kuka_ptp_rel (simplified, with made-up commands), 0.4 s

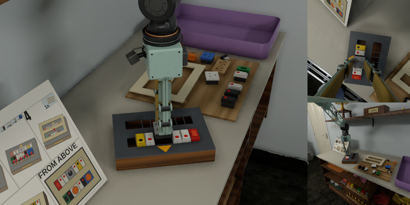R joints -8 56 77 -1 48 -23, 956 133 112, -1 -1 -100, 53 -85 0, 45. Torso joints 175. Base. Camera 614 936 758, 35 -75 -56, -91 -41 -1

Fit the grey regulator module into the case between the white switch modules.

PTP_REL {A1 -0.01, A2 0.21, A3 0.05, A4 0.00, A5 -0.26, A6 0.01}
GRIP(35.9)
